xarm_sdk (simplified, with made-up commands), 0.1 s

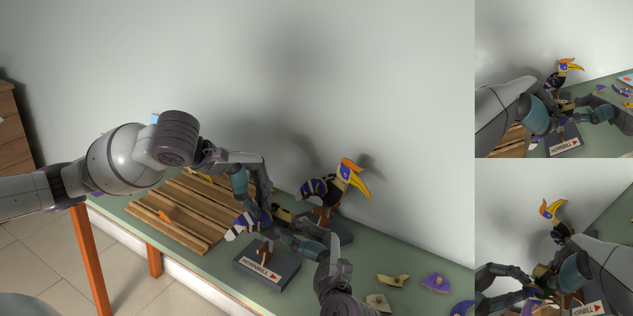R 696 -135 137, 9 100 -1, 99 -9 -14, 1, tips 21 44 153, 34 64 154, 8 68 155. L 667 -81 191, 7 -40 -92, -100 0 -8, 0, tips 21 -46 152, 32 -67 154, 8 -67 154. Base. Camera 115 -422 697, 70 51 -51, 59 -80 1
right.set_servo_cartesian([696.1, -135.2, 137.0, -93.5, -81.8, -1.8])
right.set_gripper_position(7)
right.move_thumb(21.5, 44.2, 153.2)
right.move_index(34.3, 63.5, 154.5)
right.move_middle(8.2, 67.7, 154.8)
left.set_servo_cartesian([667.4, -80.7, 190.7, -175.3, -23.2, -91.6])
left.set_gripper_position(0)
left.move_thumb(20.7, -46.5, 152.2)
left.move_index(32.5, -67.0, 154.0)
left.move_middle(7.6, -66.7, 154.1)
base.move(0.0, 0.0, 0.0)

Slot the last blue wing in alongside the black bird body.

right.set_servo_cartesian([696.2, -135.0, 136.8, -93.0, -81.8, -2.3])
right.set_gripper_position(0)
right.move_thumb(23.8, 60.2, 148.2)
right.move_index(31.3, 52.6, 150.5)
right.move_middle(8.1, 61.7, 151.3)
left.set_servo_cartesian([667.5, -80.4, 184.2, -174.6, -22.6, -91.4])
left.move_thumb(22.5, -70.8, 142.5)
left.move_index(31.0, -55.7, 149.2)
left.move_middle(7.7, -54.3, 147.7)
base.move(-0.1, 0.0, 0.0)
